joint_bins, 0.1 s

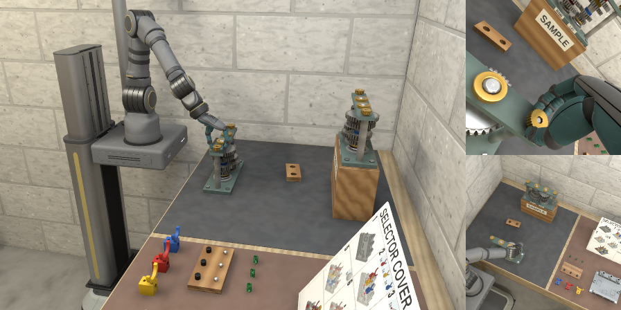R joints 95 -5 56 131 51 30 -72, 393 -171 986, -1 0 -100, 99 -10 -1, 21, tips 12 22 104, 20 56 105, 5 57 105. Torso joints 555. Base. Camera 680 -1293 1478, -19 89 -41, 98 21 0

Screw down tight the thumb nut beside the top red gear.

145 91 148 128 131 136 179 21 128 128 128 128 128 128 128 128 128 128 128 128 128
